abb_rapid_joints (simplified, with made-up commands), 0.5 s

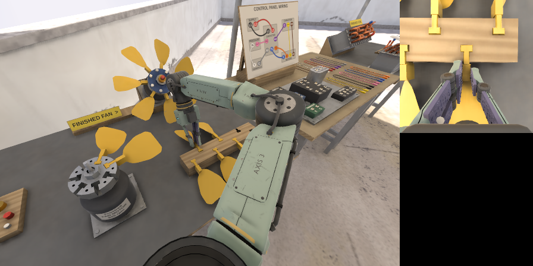R joints 41 106 -99 89 -68 104 16, 706 -17 67, -33 -19 -92, -49 87 0, 13. Torso joints 603. Base. Camera 238 -6 558, 72 -5 -69, -7 -100 0
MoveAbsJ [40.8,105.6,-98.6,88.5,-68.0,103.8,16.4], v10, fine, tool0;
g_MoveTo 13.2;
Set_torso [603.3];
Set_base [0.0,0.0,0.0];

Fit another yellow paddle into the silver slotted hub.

MoveAbsJ [40.6,112.4,-91.9,89.6,-62.3,108.4,17.7], v200, fine, tool0;
g_MoveTo 7.3;
